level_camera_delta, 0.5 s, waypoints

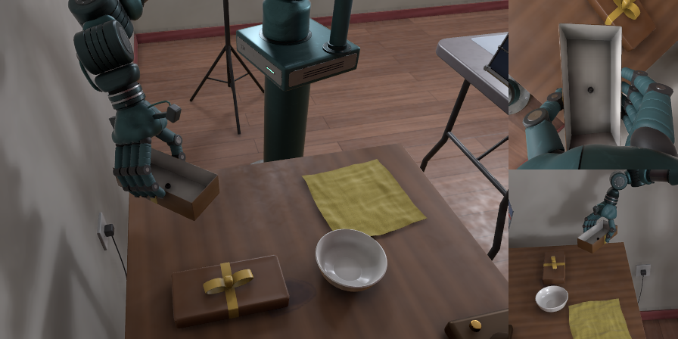R -176 521 553, 30 90 -32, -49 -13 -86, 80, tips 0 -52 144, 35 48 146, 12 47 146, -12 45 147, -35 44 147. Camera 638, 0 67 74, 100 1 0

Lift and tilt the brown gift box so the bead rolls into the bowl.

R529493483489492512485t500513500i500493500m500494500r500495500l500495500
